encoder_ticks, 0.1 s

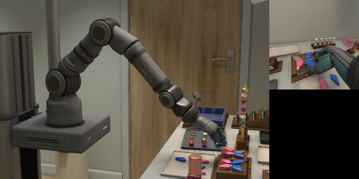R joints 13 38 7 100 17 -8 30, 635 -38 70, 40 42 -81, 72 -70 0, 11, tips 13 22 105, 13 56 105, 5 37 57. Torso joints 539. Base. Camera 717 -1261 466, -28 94 -18, 96 29 0
2194,2481,2129,3191,2236,1955,2388,11,13,22,105,13,56,105,5,37,57,539,0,0,2048

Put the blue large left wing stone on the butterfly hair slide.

2180,2589,2154,3022,2199,2020,2372,0,13,29,104,13,49,104,5,37,56,539,0,0,2048
